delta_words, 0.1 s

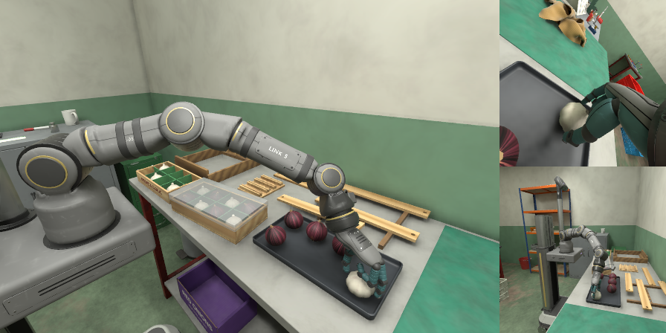R 212 408 355, 1 100 0, 49 0 -87, 40, tips 13 3 104, 13 75 105, 5 37 62. Base. Camera 1204, -2 38 92, 100 4 0

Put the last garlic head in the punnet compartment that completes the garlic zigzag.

R down 1 close 1t500502500i500499500m500500500
